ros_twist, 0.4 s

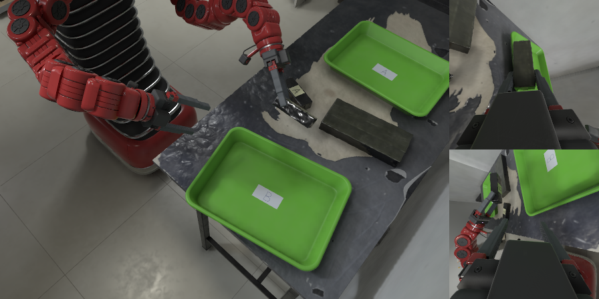R 686 -190 173, 38 68 -63, -14 -63 -77, 70. L 805 24 144, 76 -45 -46, 7 -66 75, 44. Camera 1083 -523 870, -35 38 -85, 73 68 1

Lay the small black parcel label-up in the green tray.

right_twist: {linear: {x: 0.044, y: 0.119, z: 0.018}, angular: {x: 0.63, y: -0.22, z: -0.23}}
right_gripper: {position: 0.070}
left_twist: {linear: {x: -0.046, y: -0.011, z: 0.050}, angular: {x: -0.69, y: -0.03, z: -0.09}}
left_gripper: {position: 0.040}
